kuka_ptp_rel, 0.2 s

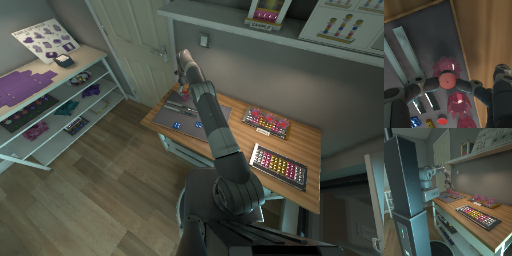R joints -18 74 -8 31 -19 90 29, 804 211 92, 0 0 -100, 74 -67 0, 29, tips 0 -28 158, 30 103 173, 0 24 160, -30 96 176. Torso joints 769. Camera 9 157 823, 53 0 -85, 1 -100 0

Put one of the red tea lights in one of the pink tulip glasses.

PTP_REL {A1 -0.02, A2 0.88, A3 -0.12, A4 -1.17, A5 -0.02, A6 0.41, A7 0.43}
GRIP(14.6)
